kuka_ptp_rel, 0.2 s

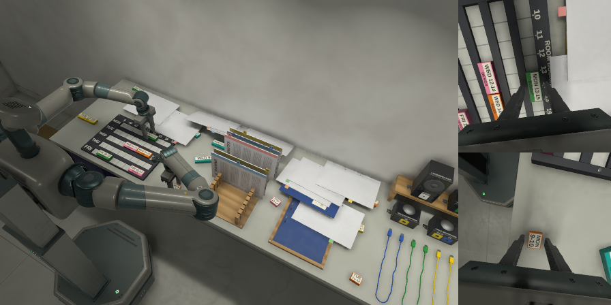R joints 75 69 -93 134 75 -82 -27, 412 -336 25, -1 0 -100, 100 5 -1, 54. L joints 84 14 -94 85 -96 84 -18, 632 0 46, 0 0 -100, 100 1 0, 54. Torso joints 655. Base. Camera -234 -987 1387, 56 30 -77, 49 -87 2

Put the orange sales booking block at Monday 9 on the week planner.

R: PTP_REL {A1 -0.15, A2 0.14, A3 0.01, A4 0.49, A5 -0.65, A6 0.19, A7 0.43}
R: GRIP(13.9)
L: PTP_REL {A1 1.77, A2 2.69, A3 1.00, A4 2.93, A5 1.52, A6 1.55, A7 0.06}
